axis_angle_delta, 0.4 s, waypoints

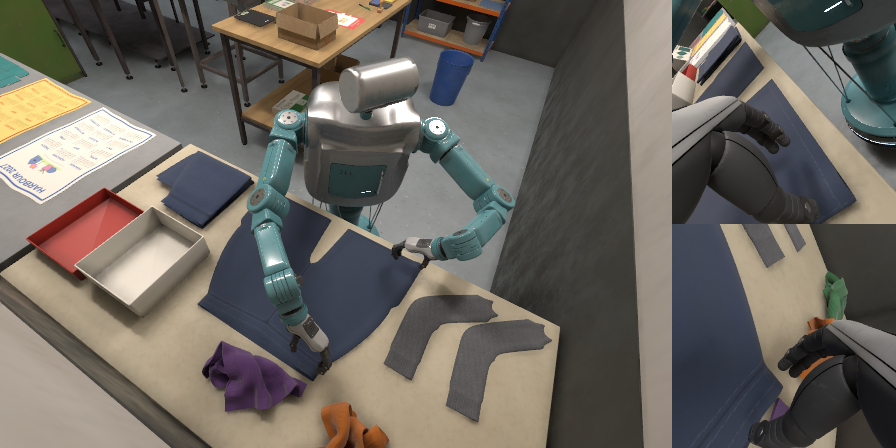R 786 -160 846, 28 -20 -94, 53 85 -2, 64, tips 15 9 125, 21 87 126, 4 90 125. L 493 158 844, 0 0 -100, 53 85 0, 64, tips 15 -9 125, 21 -87 126, 4 -90 125. Base. Camera 1010 -151 1684, -61 7 -79, 2 100 7

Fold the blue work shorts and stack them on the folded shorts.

right position: 0.0 0.0 -1.4; gripper: 6.0; thumb: 0.0 0.3 0.0; index: 0.0 -0.3 0.0; middle: 0.0 -0.3 0.0
left position: 0.0 0.0 -1.2; gripper: 5.8; thumb: 0.0 -0.4 0.0; index: 0.0 0.4 0.0; middle: 0.0 0.5 0.0
base: 0.0 0.0 0.0
